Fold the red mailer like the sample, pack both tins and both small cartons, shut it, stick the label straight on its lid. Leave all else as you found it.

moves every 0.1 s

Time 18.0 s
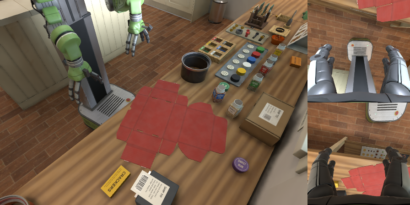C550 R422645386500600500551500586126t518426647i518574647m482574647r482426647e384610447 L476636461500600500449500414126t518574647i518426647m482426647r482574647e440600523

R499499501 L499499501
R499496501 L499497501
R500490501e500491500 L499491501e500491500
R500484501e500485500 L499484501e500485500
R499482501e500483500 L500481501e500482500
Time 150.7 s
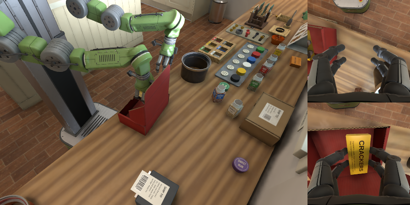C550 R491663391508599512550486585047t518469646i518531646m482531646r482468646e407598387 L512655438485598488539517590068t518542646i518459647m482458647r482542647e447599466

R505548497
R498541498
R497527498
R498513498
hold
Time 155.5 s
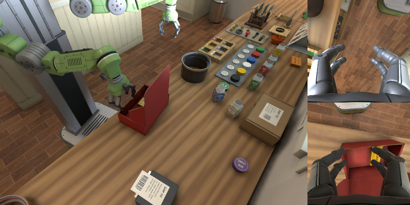C550 R465652377509599512551485585065t518459646i518540646m482540646r482459647e384602387 L522645513500600500405500530068t518542646i518459647m482458647r482542647e448590491

B496520488
B495524485
B495527483
B494530481
B494533479
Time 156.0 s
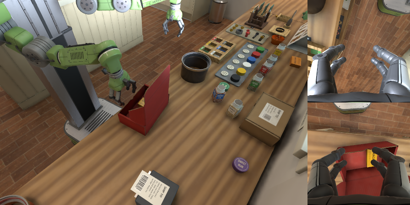C550 R465652385510599511556485582065t518459646i518540646m482540646r482459647e385602399 L530645517500600500406500535068t518542646i518459647m482458647r482542647e455590499

B493537476
B493540474
B492543473
B491546471
B491549469
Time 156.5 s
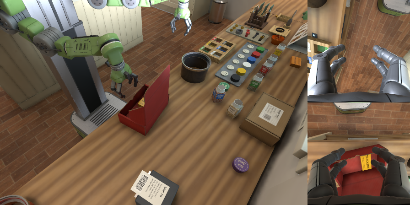C550 R465652397511599510563485576065t518459646i518540646m482540646r482459647e387602418 L543645522500600500410500544068t518542646i518459647m482458647r482542647e466590511

B491551467
B491553466
B490556465
R499500500 B489558463
B489560462
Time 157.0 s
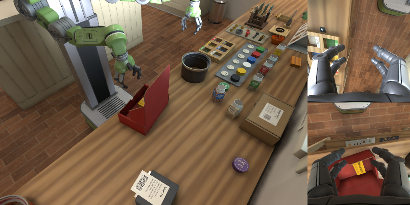C550 R468652411512599509571485569065t518459646i518540646m482540646r482459647e393602443 L558645526500600500416500554068t518542646i518459647m482458647r482542647e483590525

B489562461
B489564460
B489566458
B489567458
B489567457
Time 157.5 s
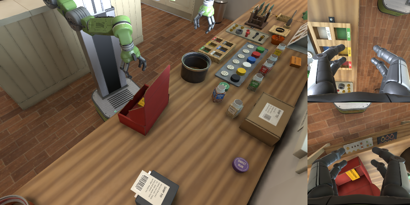C550 R474652430513599507581485556065t518459646i518540646m482540646r482459647e405602472 L582645530500600500425500567068t518542646i518459647m482458647r482542647e506590540

B488568457
B488569456
B488569456
B488570456
B488570456
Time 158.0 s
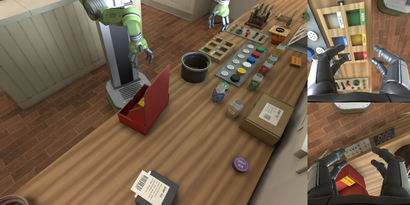C550 R483652448514599505589485543065t518459646i518540646m482540646r482459647e421602500 L605645530500600500437500577068t518542646i518459647m482458647r482542647e531590551

B488570456
B489569456
B489569456
B488569456
B488567457
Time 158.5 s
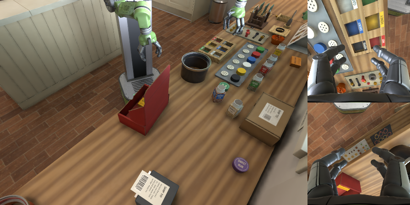C550 R495652464515599502595485528065t518459646i518540646m482540646r482459647e442602525 L629646525500600500450500587068t518542646i518459647m482458647r482542647e559590558

B489566458
B489565459
B489564460
B489562461
B490560462
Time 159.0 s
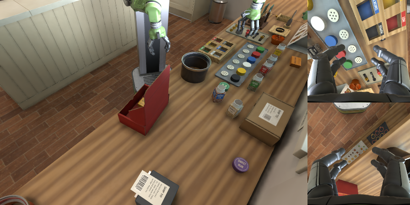C550 R508652478515599500598485514065t518459646i518540646m482540646r482459647e465602546 L650646518500600500463500593068t518542646i518459647m482458647r482542647e585590561

B490558463
B490555465
B490553466
B491551467
B491548469
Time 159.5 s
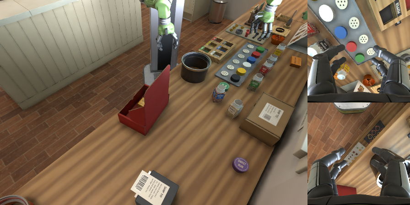C550 R519652487515599499599485502065t518459646i518540646m482540646r482459647e486602561 L665646510500600500474500597068t518542646i518459647m482458647r482542647e608590560

B491546471
B492543473
B493540475
B493536477
B494533479
